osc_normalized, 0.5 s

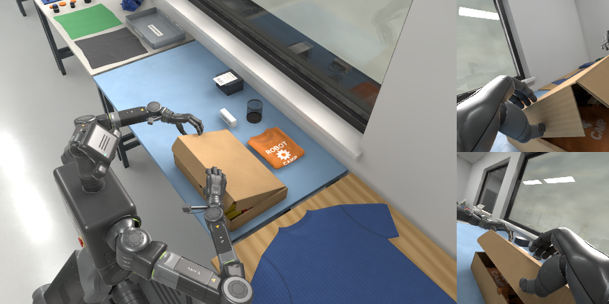R 407 -32 196, 22 72 -66, 57 45 69, 51, tips 15 14 124, 21 79 125, 4 80 126, -12 80 122, -28 82 109. L 527 263 135, 22 -72 -66, -62 42 -66, 41, tips 15 -19 125, 21 -75 125, 4 -75 125, -12 -76 122, -28 -77 109. Base. Camera -72 -850 1385, 39 55 -74, 82 -57 1

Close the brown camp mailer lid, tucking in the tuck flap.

[0.027, 0.296, -0.057, 0.000, 0.000, 0.000, -0.06, 0.000, 0.000, 0.000, 0.000, 0.000, 0.000, 0.000, 0.000, 0.000, 0.000, 0.000, 0.000, 0.000, 0.000, 0.000, 0.002, 0.002, -0.002, 0.000, 0.000, 0.000, 0.15, 0.000, 0.000, 0.000, 0.000, 0.000, 0.000, 0.001, 0.006, 0.007, 0.000, 0.000, 0.000, 0.000, 0.000, 0.000, 0.000, 0.000, 0.000]
